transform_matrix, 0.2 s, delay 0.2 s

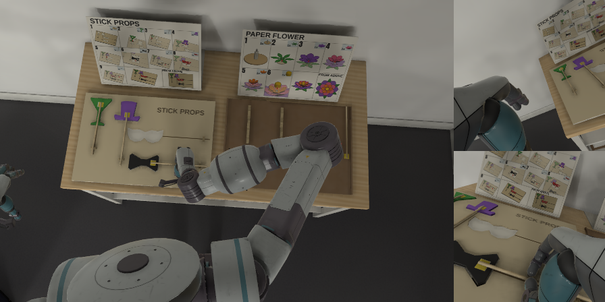R 490 -33 20, 6 31 -95, 97 -24 -2, 0, tips 24 45 133, 27 69 136, 9 54 87. L 403 465 271, 0 0 -100, -100 0 0, 119, tips 21 14 152, 30 -130 154, 6 -130 154. Base. Camera 162 -167 1504, 23 -4 -97, -13 -99 1
right matrix: 0.231 0.971 0.057 0.490 0.921 -0.237 0.310 -0.033 0.315 -0.019 -0.949 0.020; gripper: 0.000; thumb: 0.024 0.045 0.133; index: 0.027 0.069 0.136; middle: 0.009 0.054 0.087
left matrix: -0.001 -1.000 0.001 0.403 -1.000 0.001 0.003 0.465 -0.003 -0.001 -1.000 0.271; gripper: 0.119; thumb: 0.021 0.014 0.152; index: 0.030 -0.130 0.154; middle: 0.006 -0.130 0.154
base: 0.000 0.000 0.000

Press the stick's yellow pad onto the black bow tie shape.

right gripper: 0.005; thumb: 0.024 0.040 0.133; index: 0.026 0.076 0.136; middle: 0.008 0.054 0.092
